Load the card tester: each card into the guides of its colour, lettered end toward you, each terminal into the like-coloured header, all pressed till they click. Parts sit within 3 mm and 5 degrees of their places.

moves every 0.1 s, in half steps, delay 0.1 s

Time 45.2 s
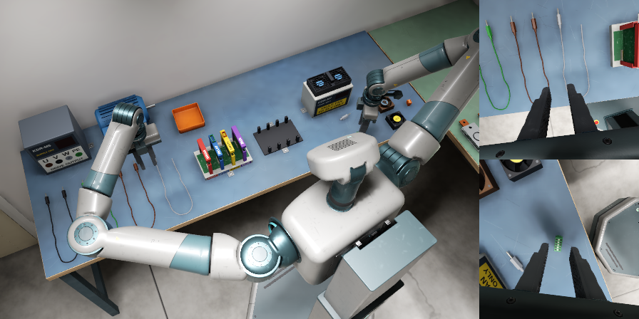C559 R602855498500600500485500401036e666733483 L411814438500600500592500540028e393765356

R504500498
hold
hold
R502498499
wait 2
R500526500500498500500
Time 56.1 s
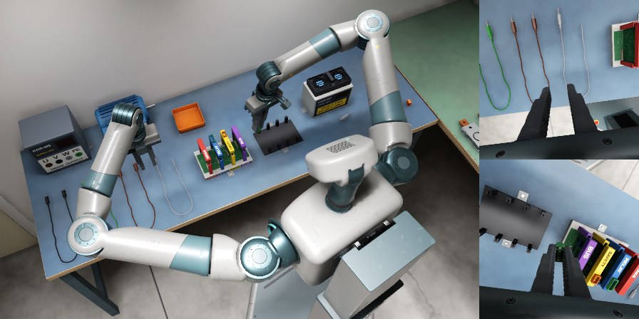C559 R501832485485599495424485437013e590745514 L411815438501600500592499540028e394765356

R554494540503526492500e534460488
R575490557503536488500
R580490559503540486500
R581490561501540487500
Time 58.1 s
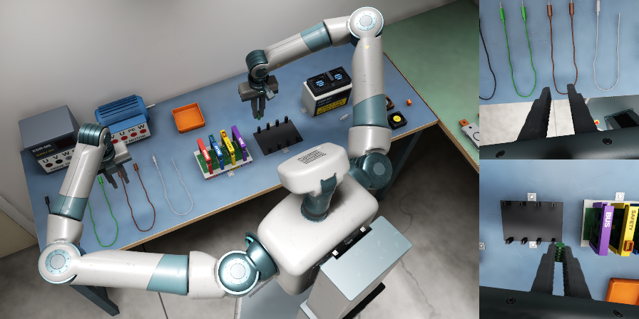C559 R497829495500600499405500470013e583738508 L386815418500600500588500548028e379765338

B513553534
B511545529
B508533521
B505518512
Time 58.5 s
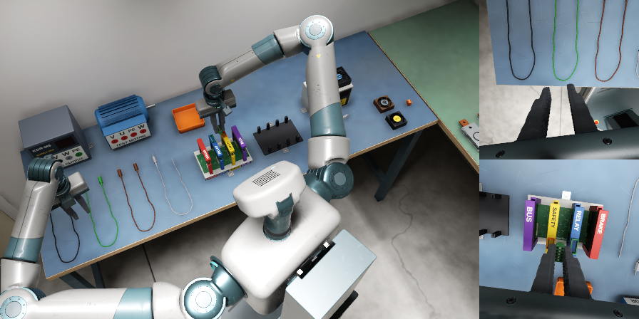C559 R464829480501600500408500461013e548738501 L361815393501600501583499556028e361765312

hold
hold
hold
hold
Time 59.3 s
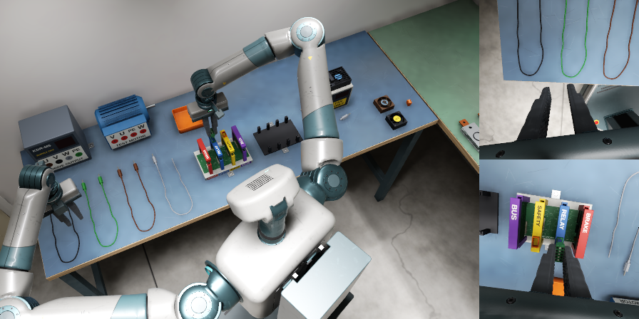C559 R460829478500600499408500460013e540738499 L358815390501600500582499557028e357765306

hold
hold
hold
R500514500e487500506 Le499492503
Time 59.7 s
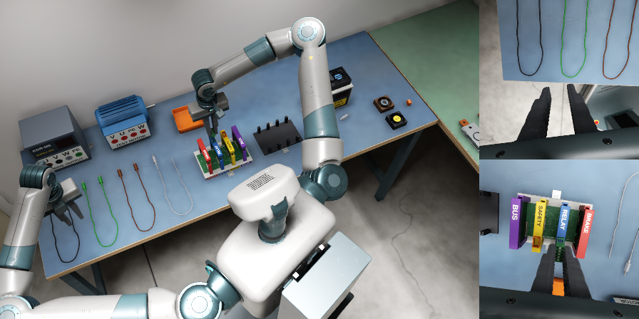C559 R461829479500600499408500460013e540738499 L358814390500600500582500557028e357765306

R498530501503500501500e483506507
R498534501
R500530500
R502520499
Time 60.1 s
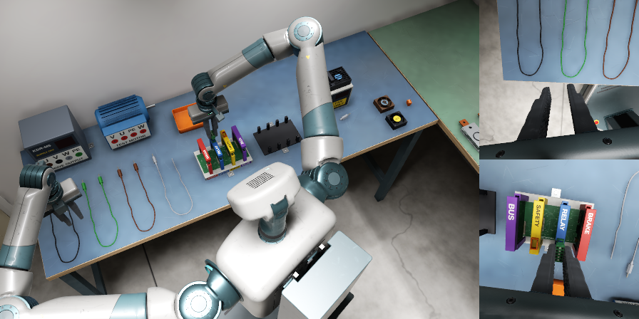C559 R460834479500600500408500460013e539738500 L358815390500600500582500557028e357764306

R501518497
R501522497
R502528499
R502532499
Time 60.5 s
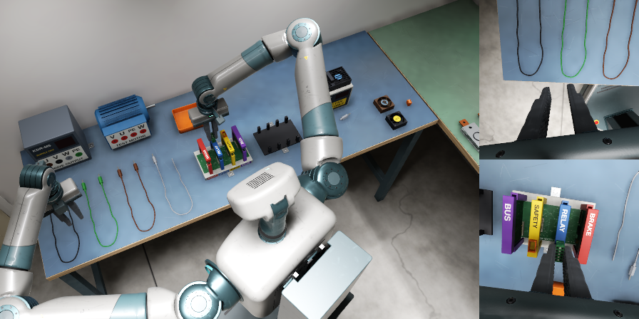C559 R460836479500600501408500460013e538739501 L358814390500600500582500557028e357764306

R502538499
R502518499
R502496499e503506503
R502492499e505504502
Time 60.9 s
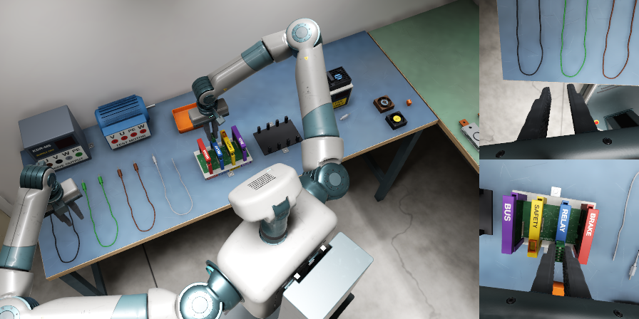C559 R460837479500600501408500460013e537739500 L359814390500600500582499557028e357764306

hold
hold
hold
hold
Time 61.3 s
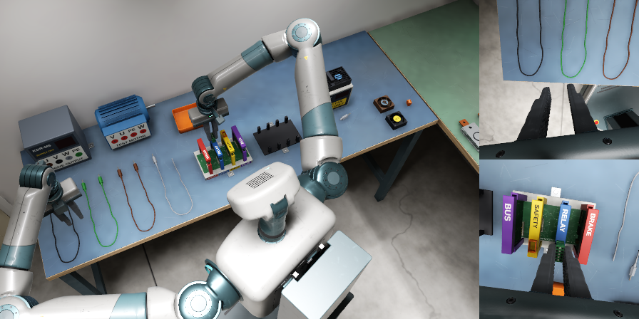C559 R460837479500600500408500460013e538740501 L358815390500600500582500557028e357764306

hold
R502492499500500500515
hold
hold
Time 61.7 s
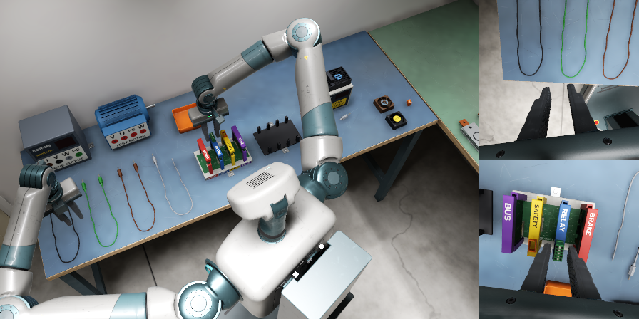C559 R460836479500600500408500460028e538740501 L358814390500600500582500557028e357764306

hold
R507490501500500500508
R514472503
R544460512500502500500
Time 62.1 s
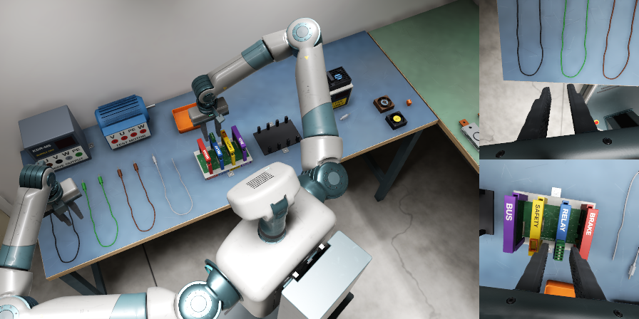C559 R460836479500600500408500460036e538739501 L358815390500600500582499557028e357764306

R585460525e590472492
R622472537500504500500
R644486542500504500500
R653504543500506500500
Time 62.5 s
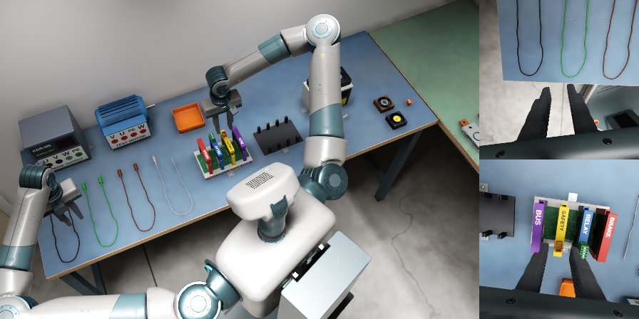C559 R474829483499600501408500461036e551736499 L358815390501600500582499557028e357764306

R654518540e665562490
R654532534499504498500e660582483
R652544529499504498500
R650554525499506498500
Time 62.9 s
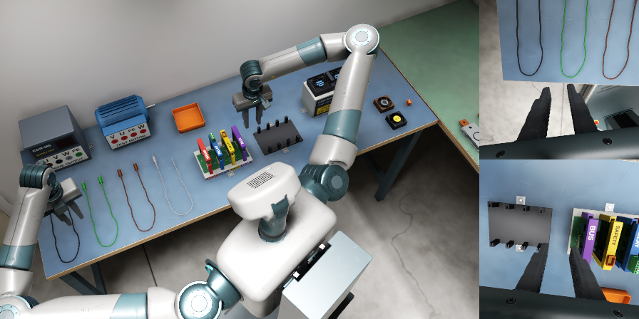C559 R500832490499600500407499464036e580744497 L358814390500600500582499557028e357764306

R649556523501506497500
R650552525501506497500
R652546529501506497500
R653538532e624674403
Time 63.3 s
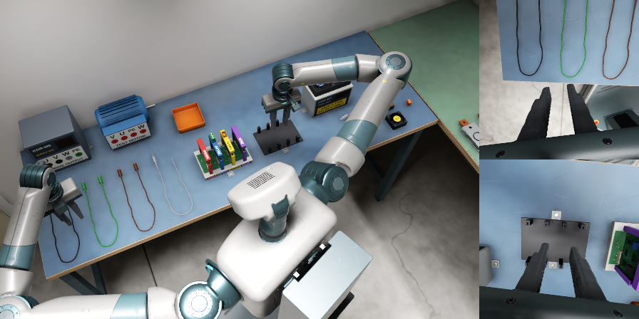C559 R525841494499600500406499467036e607765489 L359814390500600500582499557028e357764306

R653530537501506497500e605664394
R655520542501506497500e582638393
R657510546e565612398
R658504550500506496500e552582408
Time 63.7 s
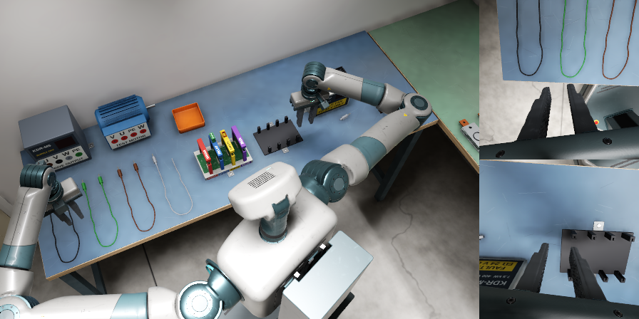C559 R550846500498600500405498470036e627794471 L359814390500600500582500557028e357764306

R658500550500506496500e543556418
R657500550500506496500e538538427
R658498550503506497500e530528437
R657498552503506497500
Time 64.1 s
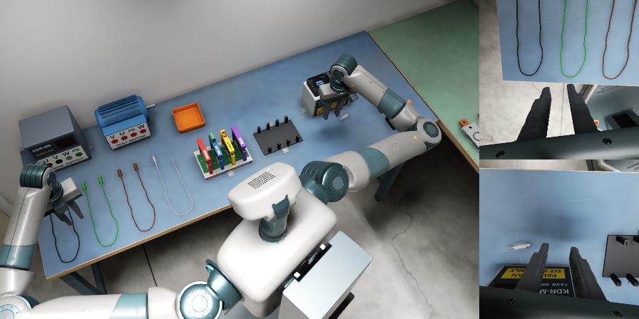C559 R575847509498600499404498472036e635806456 L359814390500600500582500557028e357764306

R657498552501506497500
R657498552501506497500
R657496550500506496500
R657496550
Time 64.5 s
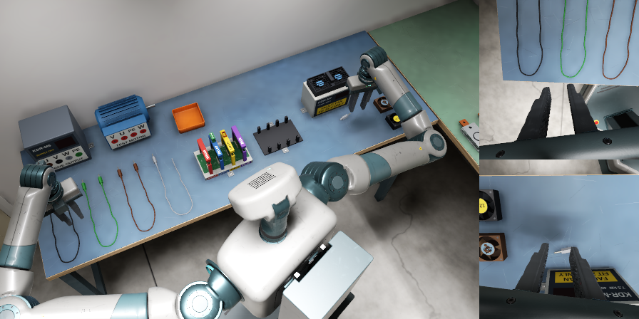C559 R601847517498600499403498476036e638810447 L359814390500600500582500557028e357764306

R657496550503506497500
R655496551503506497500
R655496553503506497500
R655496551501506497500
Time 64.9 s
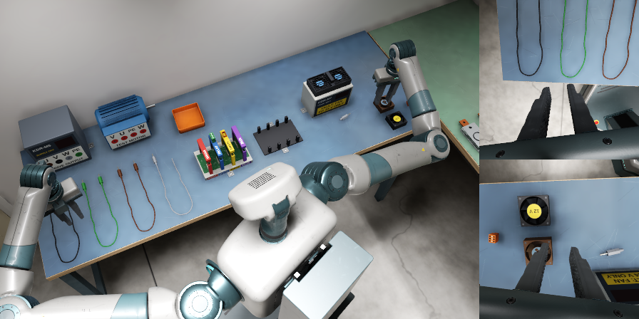C559 R627847526498600500402498479036e640808446 L359814390500600500582500557028e357764307

R652500550
R634508545501504497500
R606522533502504495500
R570532522
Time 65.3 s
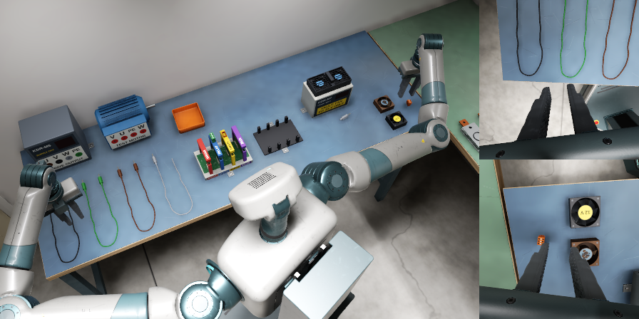C559 R650849534497600499402497481036e639801452 L359814390500600500582500557028e357764307

R537538510
R515532504
R504518500
R502506499
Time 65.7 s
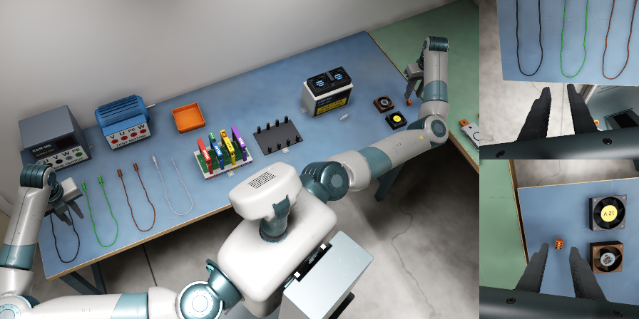C559 R657855536499600500402499482036e637800454 L359814390500600500582500557028e357764306

hold
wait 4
R498496496
hold
hold
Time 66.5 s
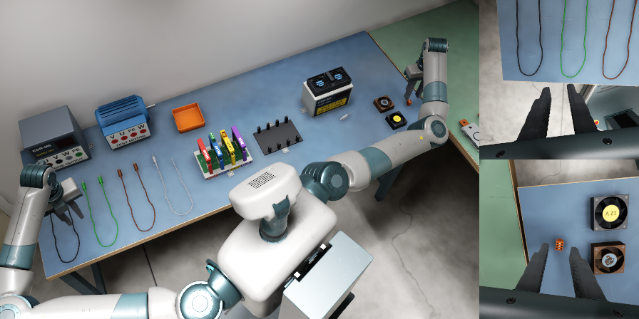C559 R657856536500600500402500482036e637800454 L359814390500600500582500557028e357764306

hold
R501522497
R501546497
R500558496
R499548498
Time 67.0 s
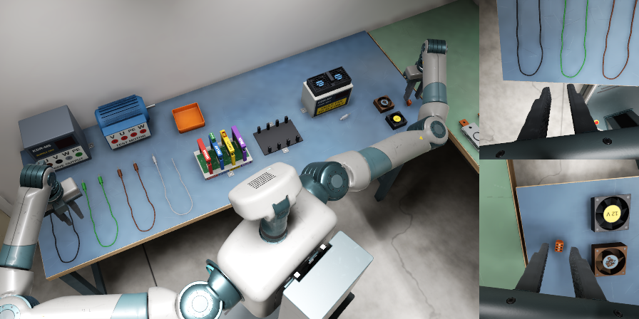C559 R657857536500600500402500482036e637801454 L359814390500600500582500557028e357764307

R499528498
hold
hold
R501498497
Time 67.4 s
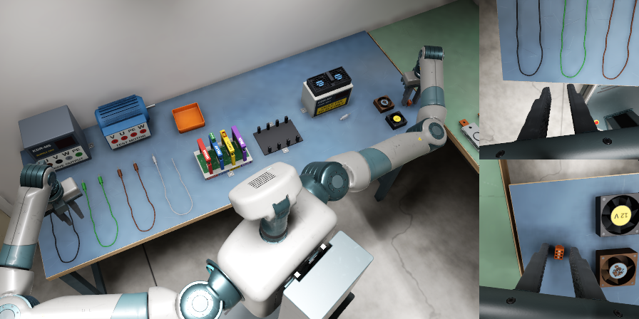C559 R657865536500600500402500482036e637803453 L359814390500600500582500557028e357764307

hold
hold
R499498498501502502464
hold
hold
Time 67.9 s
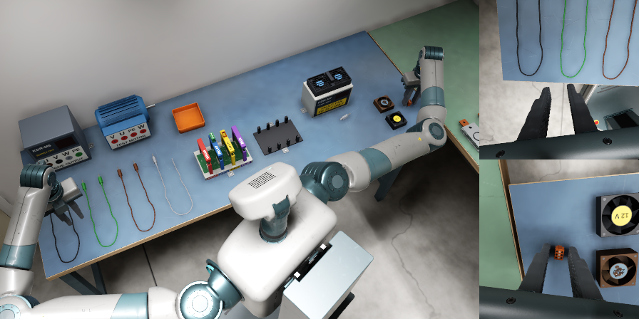C559 R657866536499600500402500483016e637804453 L359814390500600500582500557028e357764306

R501496497500500500500
R501486497
R501464497
R491434495
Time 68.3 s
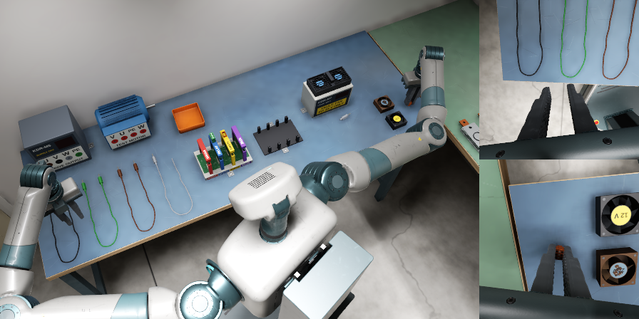C559 R657865536499600500401499483013e637803453 L359814390500600500582500557028e357764306

R474402490500498500500
R440398478
R402418464500496500500
R373450452498496501500
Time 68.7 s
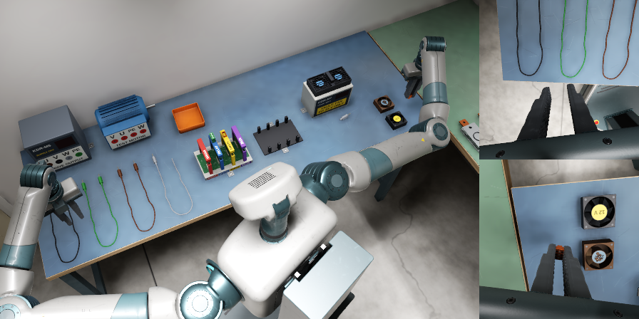C559 R651850534500600501402500482013e639801452 L359814390500600500582500557028e357764306

R355476447498494501500
R348490445
R346498444499494503500
R345498443
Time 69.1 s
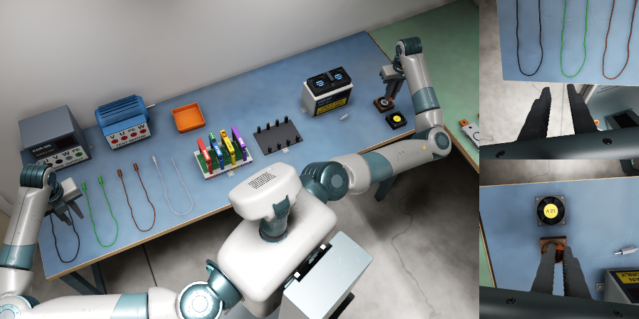C559 R631846528501600501402501480013e640805447 L359814390500600500582500557028e357764307

R345500443497494503500
R343498443
R344498445497494503500
R344498445
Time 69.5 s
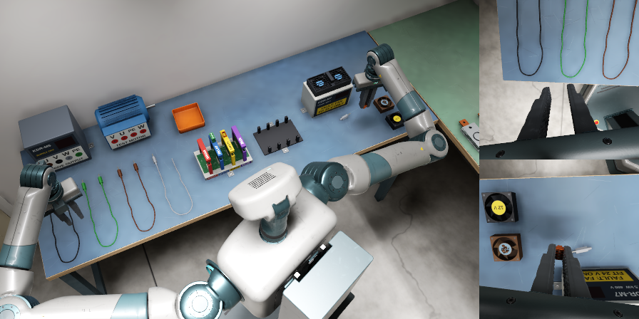C559 R605846519501600501403501477013e639809447 L359814390500600500582500557028e357764307

R345498443499494503500e481482543
R343498443e478468555
R343498443499494503500e474454566
R343498443
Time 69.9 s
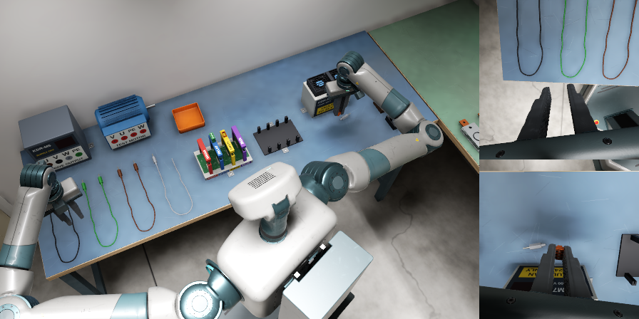C559 R576846510501600501404501474013e636807454 L359814390500600500582500557028e357764307

R344496445500494504500
R345492447497494503500
R345484449497494503500
R345476453499494503500
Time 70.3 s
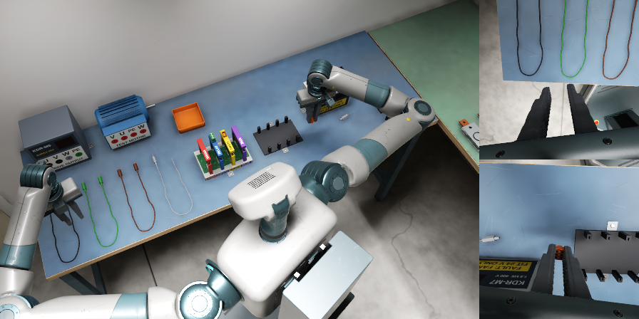C559 R553845502501600501404501471013e629796468 L359814390500600500582500557028e357764307

R345468458499494503500
R345458464499494503500e372342598
R348450470499494503500
R347446472499494503500
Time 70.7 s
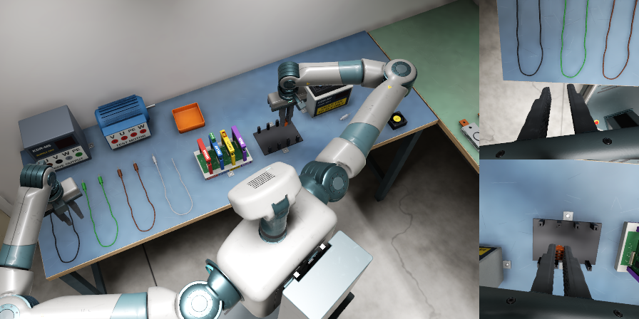C559 R525840496501600501406501467013e612770486 L358814390500600500582500557028e357764307

R347446472499494503500
R345454469499494503500
R343464465499494503500e324390526
R346478461499494503500
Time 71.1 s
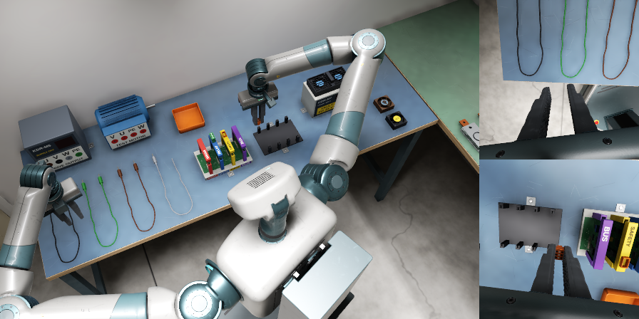C559 R502832492501600501407501464013e586748497 L358814390500600500582500557028e357764306

R354490458
R378498463
R411506471499498503500
R446506482
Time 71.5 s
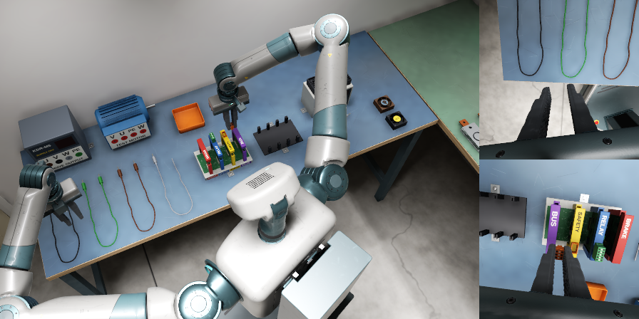C559 R478830486501600500408501461013e558735499 L358815390500600500582500557028e357764306

R475506491
hold
hold
hold
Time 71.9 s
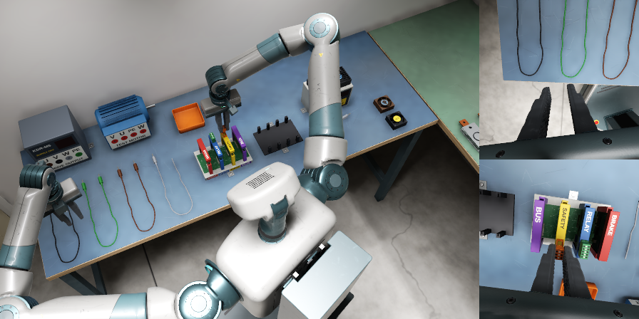C559 R471831484499600500408499461013e550734499 L358814390500600500582500557028e357764306

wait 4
R504500500
hold
hold
R502498499
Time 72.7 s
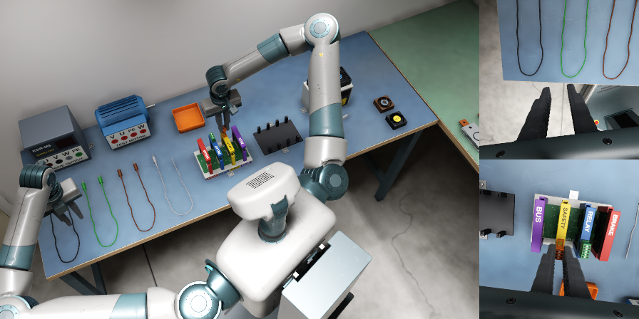C559 R471831484499600500408499461013e550734499 L358814390500600500582499557028e357764306

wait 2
R500506496
R499514494502500499500
R501520493e485514506
R500518496
R501518497
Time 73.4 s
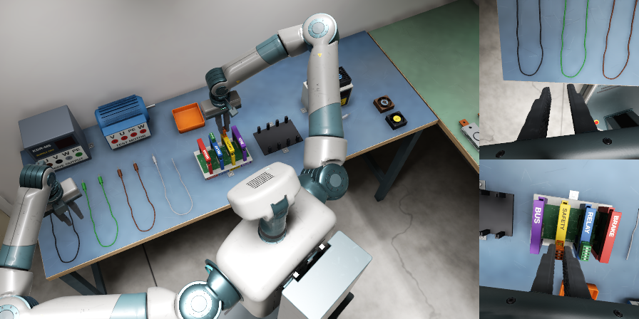C559 R471833483500600501408500461013e549734499 L358814390500600500582500557028e357764306

R502518499
R502522499
R502528499
R502530499
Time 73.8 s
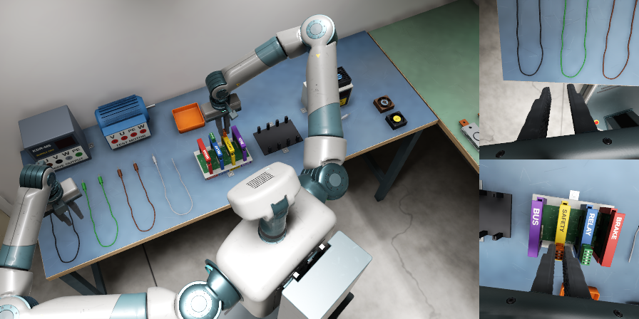C559 R471836483500600501408500461013e548736500 L358814390500600500582500557028e357764306

R500534500
R500516500
R502494499
R502490499
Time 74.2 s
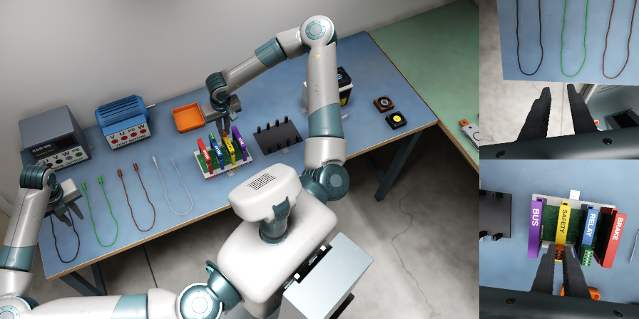C559 R471837483500600501408500461013e547736500 L359814389500600501582499557028e357764306

hold
hold
hold
hold
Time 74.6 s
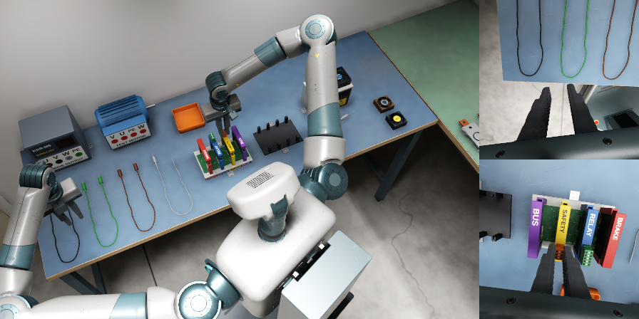C559 R471837483500600500408500461013e548736500 L358815390501600500582500557028e357764306

hold
R499490498501500502515
hold
hold
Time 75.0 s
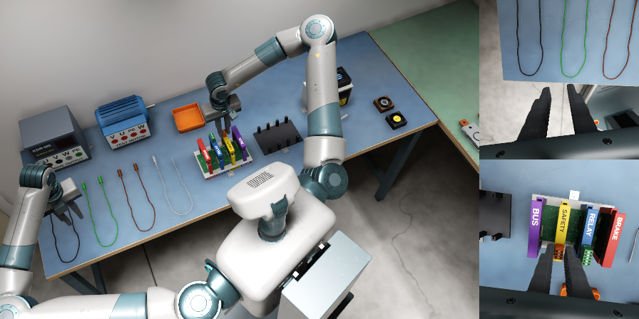C559 R471836483499600501408500461028e548736499 L358814390500600500582500557028e357764306

R504498498
R503488501
R502466499e506494498
R502434499e511480491
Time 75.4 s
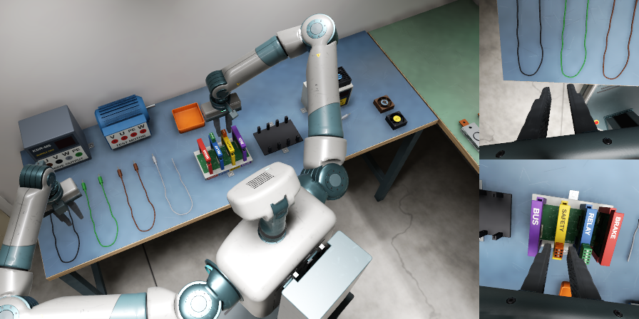C559 R471835483499600501408500461028e548735499 L358814390500600500582499557028e357764306

R504400498e519464483
R504394498e517460480
R503408497e512466482
R503442497
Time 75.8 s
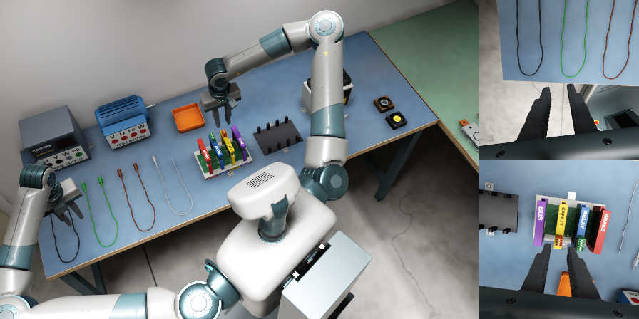C559 R471820483499600501408499461028e552730497 L358814390500600500582500557028e357764306

R502470499
hold
hold
hold
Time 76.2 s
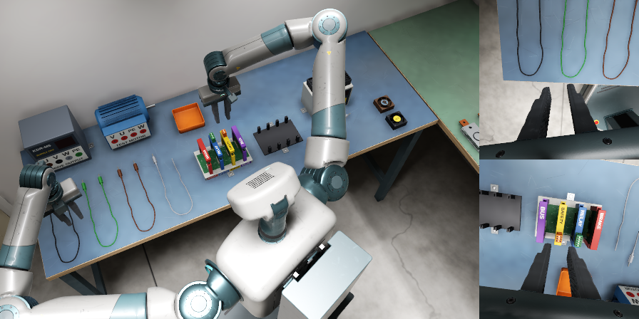C559 R471814483499600501408500461028e554727495 L358814390500600500582499557028e357764306

R501498497
hold
hold
hold
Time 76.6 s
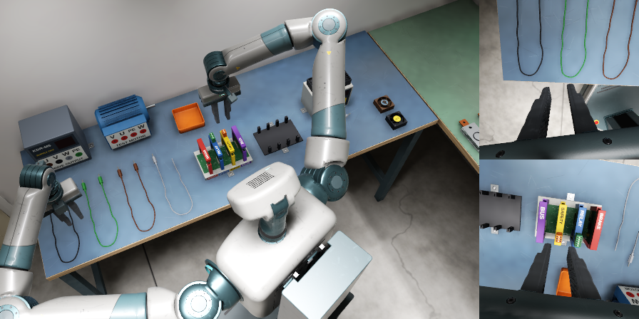C559 R471814483499600501408500461028e553727495 L358814390500600500582500557028e357764306

hold
hold
